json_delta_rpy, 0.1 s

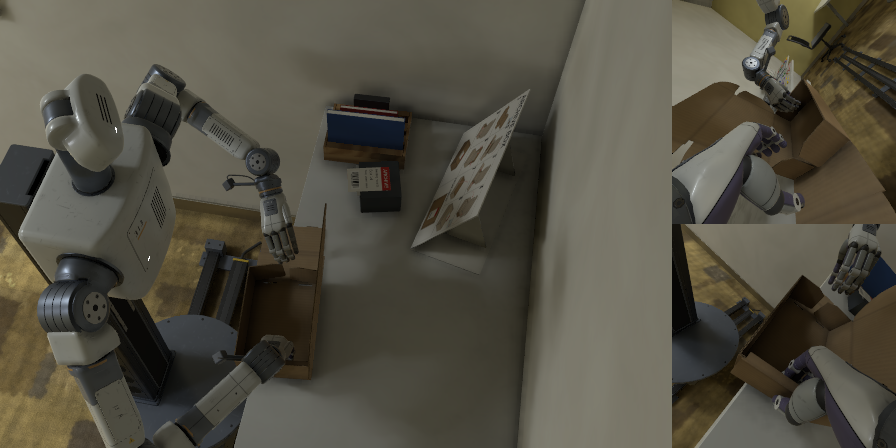R 354 -92 38, 2 -18 -98, -10 98 -18, 7, tips 16 34 124, 20 56 124, 5 56 123, -12 58 120, -28 56 110. L 318 204 99, 35 -24 -91, -18 93 -31, 70, tips 15 -4 124, 21 -89 126, 4 -89 125, -12 -90 122, -27 -88 110. Camera 686 -720 1793, -13 51 -85, 98 20 -3

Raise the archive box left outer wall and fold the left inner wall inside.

{"right": {"grip": 0.00}, "left": {"position": {"x": -6.8, "y": 14.8, "z": -2.6}, "rotation": {"roll": -3.8, "pitch": 0.7, "yaw": 0.8}}}
